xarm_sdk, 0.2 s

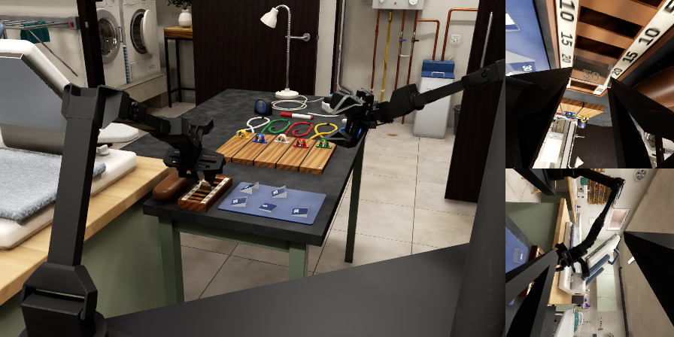R 417 -135 1065, -30 95 1, -26 -10 96, 66. L 545 146 907, 47 -37 -80, 62 79 -1, 36. Camera -524 381 1391, 87 -30 -38, -32 -95 0
right.set_servo_cartesian([417.4, -135.4, 1064.6, 89.3, 16.2, -162.5])
right.set_gripper_position(850)
left.set_servo_cartesian([545.2, 146.0, 906.6, -179.5, 36.7, 142.0])
left.set_gripper_position(464)

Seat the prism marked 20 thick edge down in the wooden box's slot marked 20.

right.set_servo_cartesian([417.4, -135.3, 1064.6, 89.3, 16.2, -162.4])
left.set_servo_cartesian([544.4, 146.6, 904.2, -179.5, 36.2, 142.0])
left.set_gripper_position(667)
